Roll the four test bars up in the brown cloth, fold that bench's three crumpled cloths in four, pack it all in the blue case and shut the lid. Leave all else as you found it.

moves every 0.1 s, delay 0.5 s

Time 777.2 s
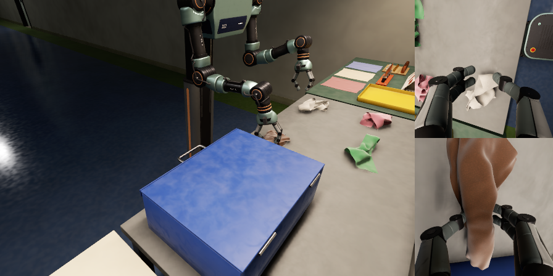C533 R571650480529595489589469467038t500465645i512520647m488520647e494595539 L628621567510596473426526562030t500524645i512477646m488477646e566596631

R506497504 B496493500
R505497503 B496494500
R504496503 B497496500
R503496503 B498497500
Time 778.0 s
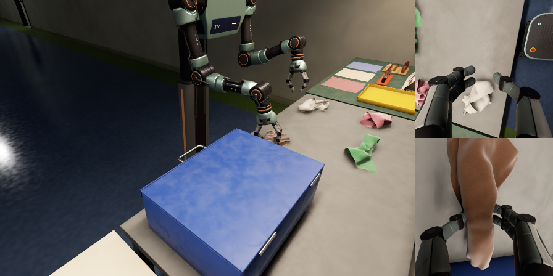C533 R571650480529595489589469467038t500465645i512520647m488520647e493594538 L620621564510596473426526562030t500524645i512477646m488477646e559596628

hold
L497502490497501505500
L496506479494502510500
L496509473492502513500
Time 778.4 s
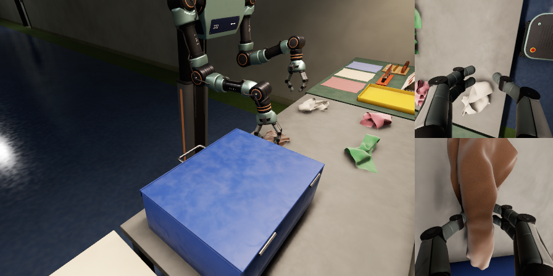C533 R571650480529595489589469467038t500465645i512520647m488520647e493594538 L619621564510596473426526562030t500524645i512477646m488477646e558596628

L496509474492502513500
L496508474492502513500
L495508474492502513500
L495508474492502513500
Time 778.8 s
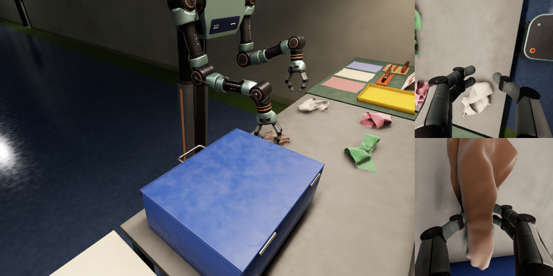C533 R571650481529595489589469467038t500465645i512520647m488520647e493594538 L619622561506595470425524562030t500524645i512477646m488477646e561596627

L495509474491502513500
L496509474491502513500
L496509474492502512500
L495508474492502512500
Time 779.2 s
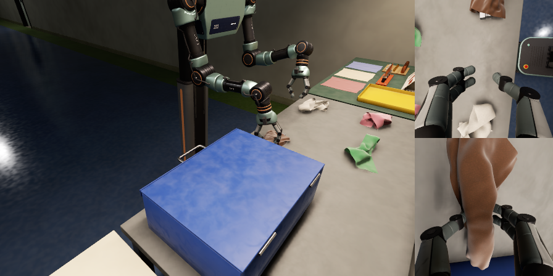C533 R571650480529595489589469467038t500465645i512520647m488520647e493594538 L617626549487591460423516562030t500524645i512477646m488477646e568594623

L495508473492502513500
L495508473492502513500
L496508476492502511500
L497505486495501507500
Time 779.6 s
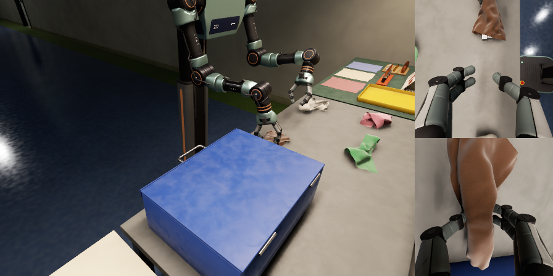C533 R571650480529595489589469467038t500465645i512520647m488520647e493594538 L615630537469581451423508563030t500524645i512477646m488477646e574591618

hold
L498498501
hold
hold
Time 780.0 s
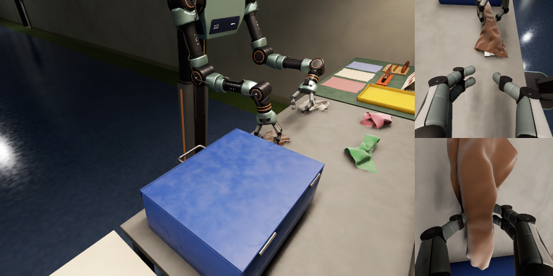C533 R571650480529595489589469467038t500465645i512520647m488520647e493594538 L613634525453568444424501565030t500524645i512477646m488477646e581586610

hold
hold
R501496502 B499498500
R504496504 B498495500
